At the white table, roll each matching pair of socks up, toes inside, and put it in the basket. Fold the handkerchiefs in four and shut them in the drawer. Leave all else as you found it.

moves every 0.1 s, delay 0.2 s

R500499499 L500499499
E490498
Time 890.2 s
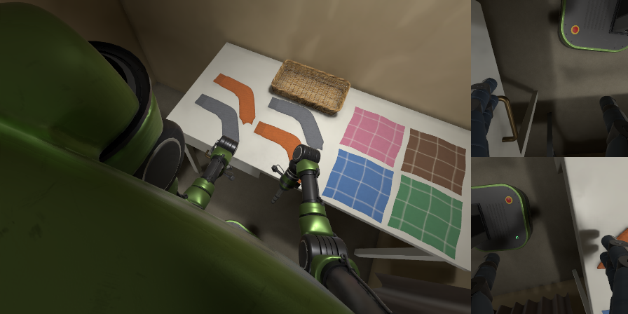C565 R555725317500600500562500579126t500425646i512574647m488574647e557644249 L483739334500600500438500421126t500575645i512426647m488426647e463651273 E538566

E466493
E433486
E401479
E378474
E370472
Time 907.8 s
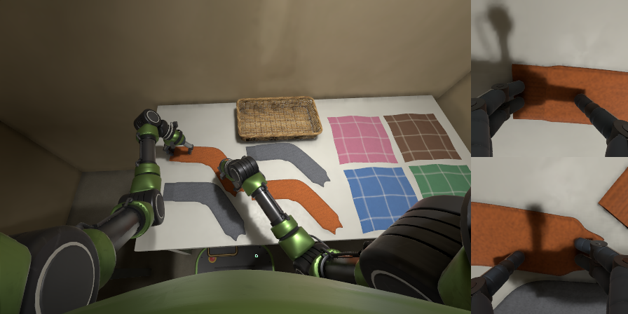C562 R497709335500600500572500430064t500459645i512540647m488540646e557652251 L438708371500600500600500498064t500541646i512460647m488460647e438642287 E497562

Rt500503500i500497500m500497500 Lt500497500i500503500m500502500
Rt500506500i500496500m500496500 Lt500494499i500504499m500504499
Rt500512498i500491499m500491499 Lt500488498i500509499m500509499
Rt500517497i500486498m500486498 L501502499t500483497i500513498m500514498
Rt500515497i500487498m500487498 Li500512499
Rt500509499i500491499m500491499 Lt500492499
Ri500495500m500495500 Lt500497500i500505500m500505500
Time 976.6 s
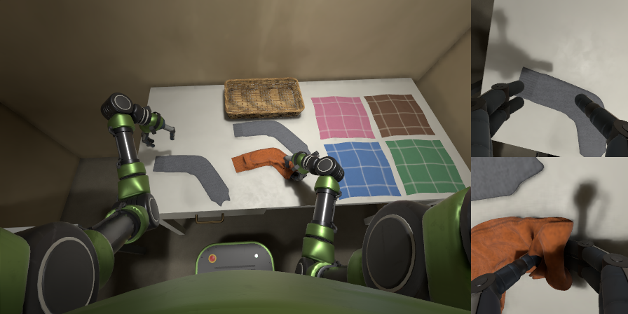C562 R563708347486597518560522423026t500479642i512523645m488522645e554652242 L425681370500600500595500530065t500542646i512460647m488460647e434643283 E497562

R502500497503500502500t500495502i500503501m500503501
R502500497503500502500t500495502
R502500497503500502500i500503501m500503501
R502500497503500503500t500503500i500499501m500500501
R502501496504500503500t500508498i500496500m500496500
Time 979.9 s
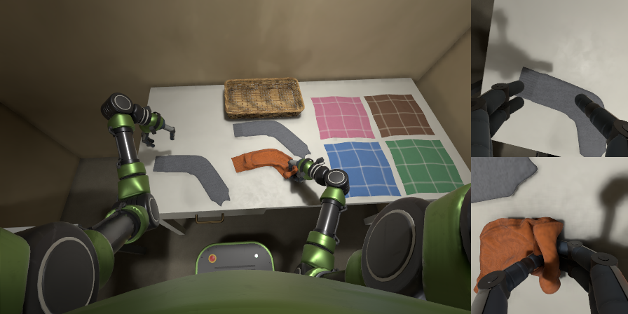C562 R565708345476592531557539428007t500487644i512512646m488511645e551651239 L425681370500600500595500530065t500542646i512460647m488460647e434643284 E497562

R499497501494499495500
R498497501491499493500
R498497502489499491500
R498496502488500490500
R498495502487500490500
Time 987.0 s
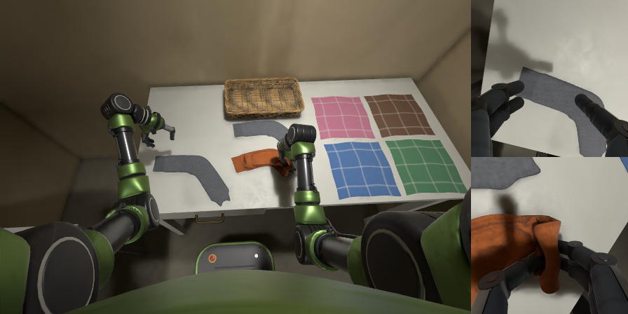C562 R562704348527592471563461433006t500488643i512512646m488511646e557651265 L425681370500600500595500530065t500542646i512460647m488460647e434643283 E497562

R496498504490497490500
R495498504489497489500
R495499505489496488500
R494499505488496488500
R494499505489496488500
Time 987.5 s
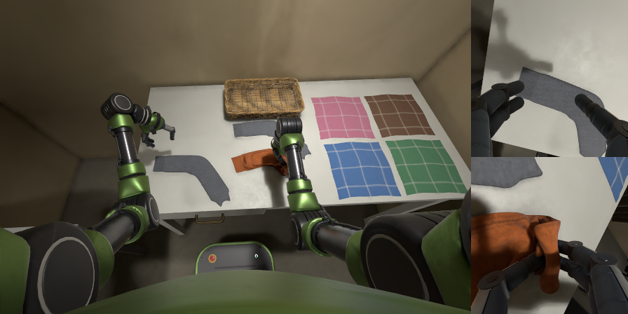C562 R560703350541582460558442442006t500488643i512512646m488511646e555649274 L425681370500600500595500530065t500542646i512460647m488460647e434643283 E497562

R493499506489496488500
R493500506490496488500
R493500505491496489500
R495500504493497492500
R497500502494498494500
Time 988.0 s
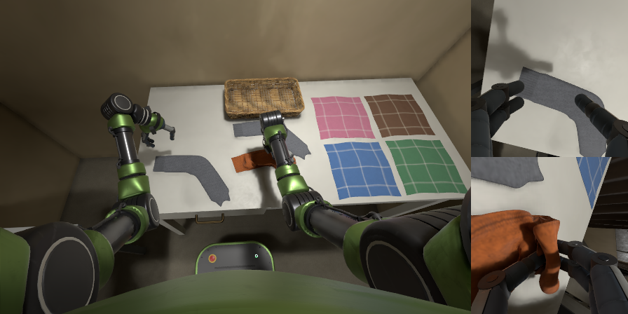C562 R558703352558564450548423458006t500488643i512512646m488511646e550645287 L425681369500600500595500530065t500542646i512460647m488460647e434643283 E497562

R498500501
R499500500498499498500
hold
hold
hold
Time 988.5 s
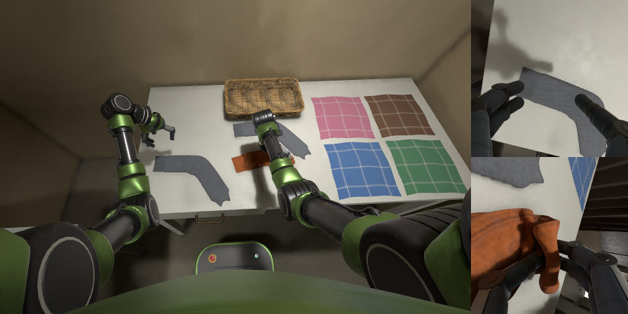C562 R557703353564556447543417465006t500488643i512512646m488511646e547642293 L425681369500600500595500530065t500542646i512460647m488460647e434643283 E497562

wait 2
R501499499
R501498499t500504499
hold
R501497499i500495498
R501497499t500502500i500497499m500498499
R501496499t500496501i500502500m500503500
R501497498t500492502i500506501m500507501
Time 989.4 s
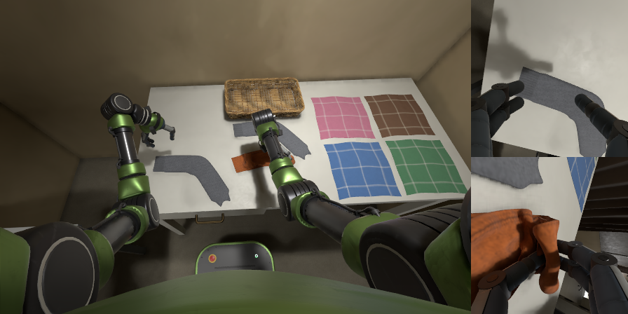C562 R557702353564556448543417465006t500488644i512512646m488512646e547642293 L425681369500600500595500530065t500542646i512460647m488460647e434643283 E497562

R501496497
R501496496t500491501i500508500m500508500
R501496495t500496500i500504500m500504500
R499497493t500495500i500505500m500505500
R496498492
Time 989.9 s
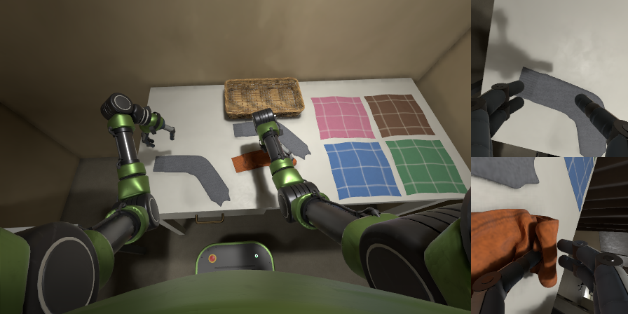C562 R557701353564556448543417465023t500479646i512519647m488519647e548642292 L425681369500600500595500530065t500542646i512460647m488460647e434643283 E497562

R493499489
R491499487
R489499485
R489499485i500501500m500501500
R489500485
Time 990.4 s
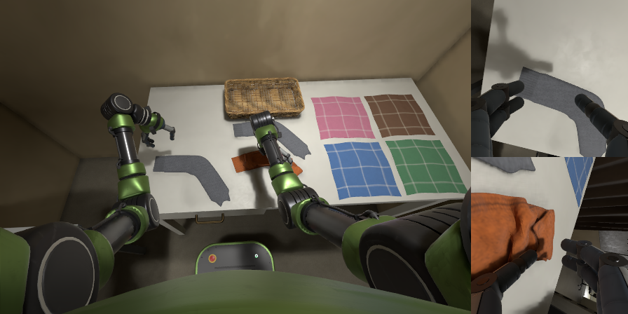C562 R554700348564556448543417465030t500475646i512523647m488523647e547644288 L425681369500600500595500530065t500542646i512460647m488460647e434643283 E497562

R489500485
R490499486
R492499488
R495500491
R497500495
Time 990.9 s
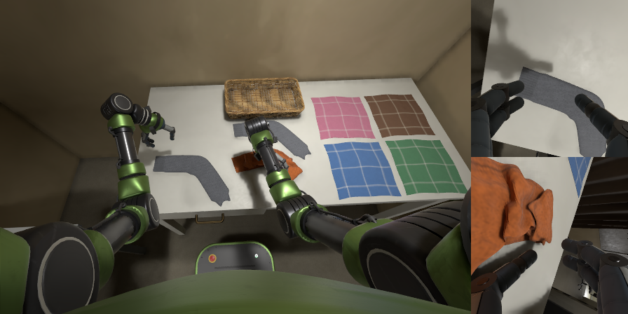C562 R549700342564556448543417465031t500475646i512524647m488524647e547646283 L425681369500600500595500530065t500542646i512460647m488460647e434643283 E497562

hold
hold
hold
R501499499501500501500t500499500
R501497499502500502500t500498500i500502500m500502500
R501494499504501504500
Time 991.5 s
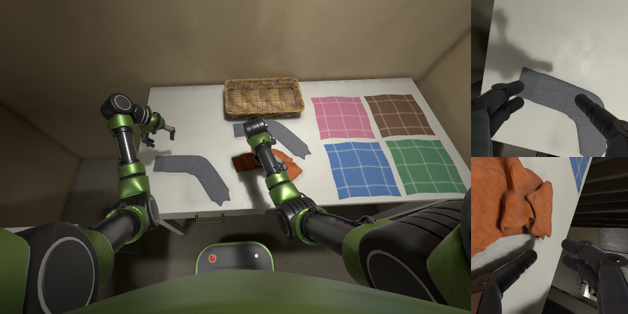C562 R548700341564556448543417465031t500475646i512524647m488524647e547646282 L425681369500600500595500530065t500542646i512460647m488460647e434643283 E497562

R501490499506502507500t500497500i500503500m500503500
R502487499509503511500
R504485499512504513500t500497500i500503500m500503500
R507486499514504515500t500497500i500503500m500503500
R510489500514505515500t500497500i500503500m500504500
